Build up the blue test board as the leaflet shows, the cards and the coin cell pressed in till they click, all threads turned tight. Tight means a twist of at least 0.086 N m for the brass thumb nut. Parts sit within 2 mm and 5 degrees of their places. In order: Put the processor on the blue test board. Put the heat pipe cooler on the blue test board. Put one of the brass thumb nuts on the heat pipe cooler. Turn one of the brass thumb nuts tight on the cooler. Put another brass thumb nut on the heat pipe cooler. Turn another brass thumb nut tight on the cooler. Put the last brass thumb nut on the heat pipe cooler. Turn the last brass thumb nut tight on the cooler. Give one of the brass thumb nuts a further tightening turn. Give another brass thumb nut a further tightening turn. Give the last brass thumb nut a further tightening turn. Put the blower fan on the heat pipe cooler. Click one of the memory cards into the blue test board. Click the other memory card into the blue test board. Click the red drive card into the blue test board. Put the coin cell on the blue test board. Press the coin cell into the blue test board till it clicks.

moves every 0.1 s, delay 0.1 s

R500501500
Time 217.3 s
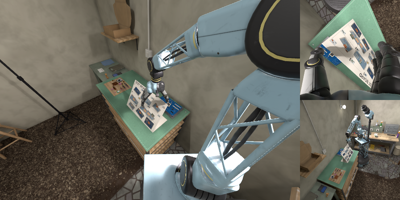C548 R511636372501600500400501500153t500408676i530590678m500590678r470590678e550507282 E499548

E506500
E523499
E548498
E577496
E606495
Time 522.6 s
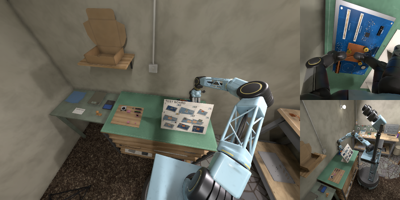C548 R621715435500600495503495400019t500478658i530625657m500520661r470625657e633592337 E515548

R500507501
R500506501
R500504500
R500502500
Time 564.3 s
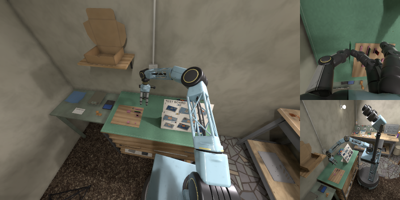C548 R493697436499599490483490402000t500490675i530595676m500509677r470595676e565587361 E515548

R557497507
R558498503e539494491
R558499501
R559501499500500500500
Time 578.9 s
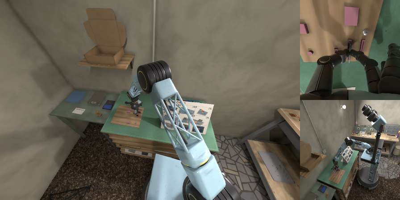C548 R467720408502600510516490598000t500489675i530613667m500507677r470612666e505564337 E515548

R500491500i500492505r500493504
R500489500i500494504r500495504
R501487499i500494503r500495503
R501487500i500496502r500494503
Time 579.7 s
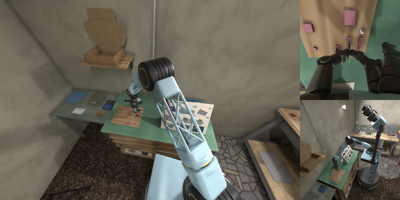C548 R467713408502600510516490598000t500488675i530599675m500507677r470598675e507559334 E515548

Ri500496502
hold
hold
R501494502500498500500
R503488506500495500500
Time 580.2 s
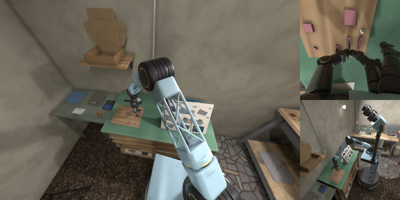C548 R467713408502600510516490598000t500488675i530595677m500507677r470595676e507559335 E515548

R506483514500488500500
R511483521500481500500
R518484532499472500500
R525486538499465500500
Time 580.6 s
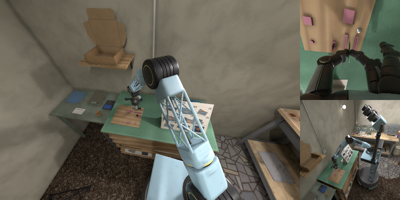C548 R469707413501599510501490599000t500488675i530594677m500507677r470595676e512557336 E515548

R533488541499462501500
R537491538499461501500
R541493534499461500500
R544495531500462500500
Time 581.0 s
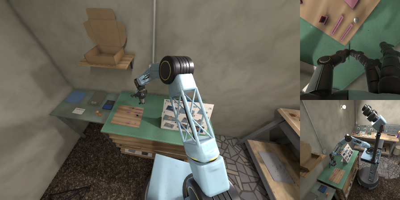C548 R481702427496600508452492587000t500489675i530594677m500507677r470595676e531561346 E515548

R548496527500463500500
R551496523500464500500
R552497519500465500500
R553499515500466500500
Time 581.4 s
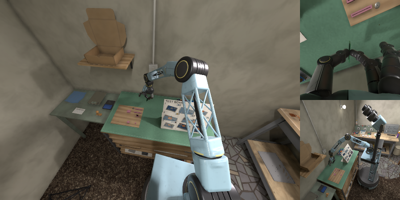C548 R500700438494600504415493551000t500489675i530594677m500507677r470595676e551567352 E515548

R554499512500468500500
R556500510500469500500
R556500507500470499500
R557501505500471499500e544510498
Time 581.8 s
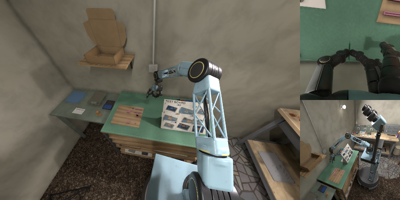C548 R521700443493600501401493508000t500489675i530594677m500507677r470595676e569571354 E515548

R557501503500473500500
R559501501500474500500
R558501500501475500500
R557502498501476499500
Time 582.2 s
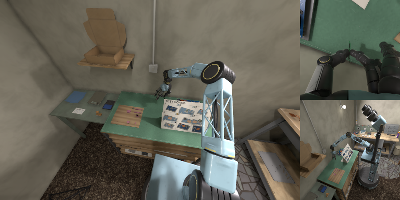C548 R544700445494600498405494469000t500489675i530594677m500507677r470595676e587575353 E515548

R558502498501477499500
R558502497500478500500
R558503497500479500500
R558503496500480500500
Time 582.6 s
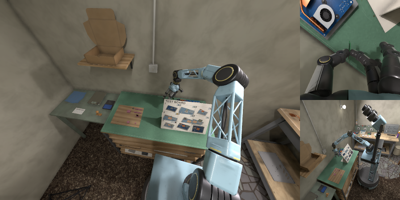C548 R568701443495600497420495440000t500489675i530594677m500507677r470595676e602577349 E515548

R558504496501480499500
R558504495501481499500e533510487
R558504496501481500500
R558505496500482500500
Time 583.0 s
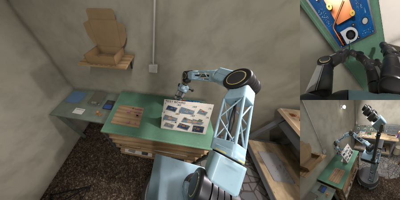C548 R591703442497600497440495420000t500489675i530594677m500507677r470595676e615580344 E515548

R558505496500483500500
R557506496501483499500
R558507496501484499500
R556508496501485500500
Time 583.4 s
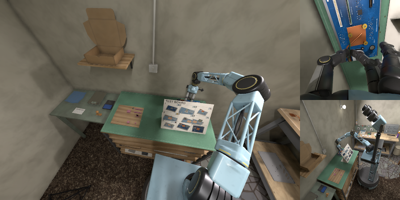C548 R614705440498600496462496408000t500489675i530594677m500507677r470595676e627586339 E515548

R548508497500487500500
R538508497500490500500
R526507499500493499500
R519507499501495499500e509510497
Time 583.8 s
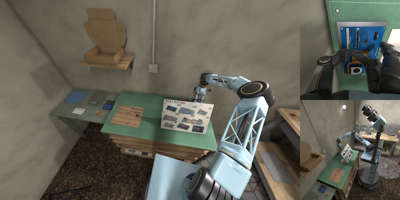C548 R634708438498600496480495402000t500489675i530594677m500507677r470595676e634592336 E515548

R512506500
R507506499
R503504500500499500500
R501502500
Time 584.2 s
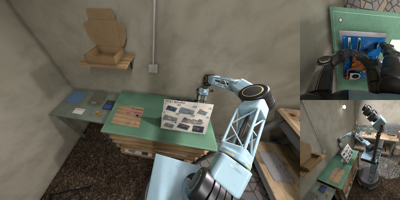C548 R640711438499600496485496401000t500489675i530594677m500507677r470595676e637596335 E515548

hold
hold
hold
R500502500500501498500
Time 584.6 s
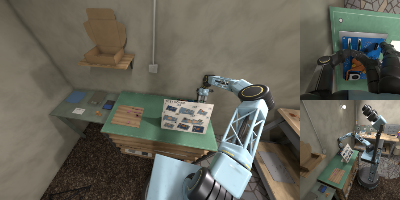C548 R640711438499600496486496401000t500489675i530594677m500507677r470595676e637596335 E515548

R500503499
R499504499
R500504499
R500503500
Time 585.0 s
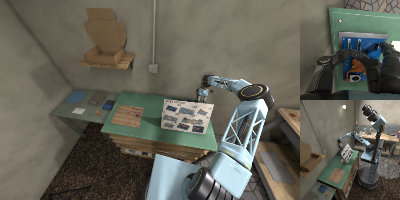C548 R640712438500600496485496401000t500489675i530594677m500507677r470595676e636596335 E515548

R500502501
hold
hold
hold
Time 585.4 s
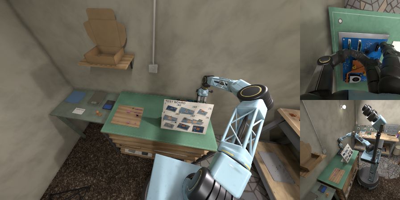C548 R640713438500600496485496401000t500489675i530594677m500507677r470595676e636597335 E515548

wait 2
R499500499
R499501499
R500502499
R500503500
R500503501
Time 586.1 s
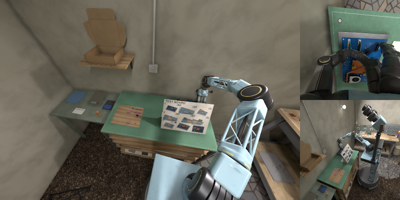C548 R640714438500600496485496401000t500489675i530594677m500507677r470595676e636597335 E515548

R500502501
R500503501
R500504500
R500506500
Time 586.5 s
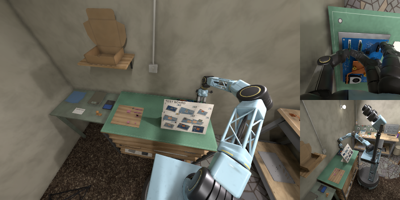C548 R640715438500600496485496401000t500489675i530594677m500507677r470595676e636598336 E515548

R500508500
R500510500
R500512500
R500512499
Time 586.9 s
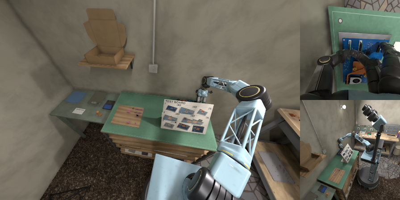C548 R640715439500600496485497401000t500489674i530594677m500507677r470595676e636598337 E515548

R500512499
hold
R500511499
R500507499
R500504499
R500501499
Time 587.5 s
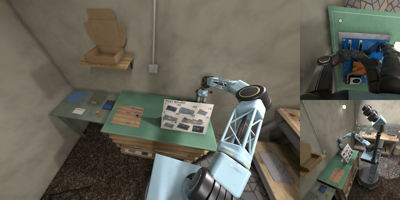C548 R640715439500600496485497401000t500489674i530594677m500507677r470595676e636598336 E515548

R500498499
R500497499
R500496500
R500496500
hold
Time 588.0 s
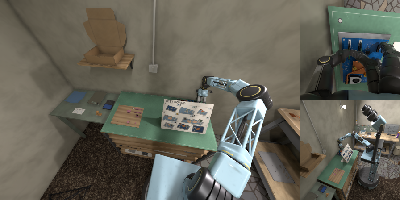C548 R640715438500600496485496401000t500488675i530594677m500507677r470595676e636597336 E515548

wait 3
R500498500t500507497m500490495
R500499500t500499500m500499500
Rm500501500
Rt500499500
R500498500m500500499
R500497499t500499499m500500499
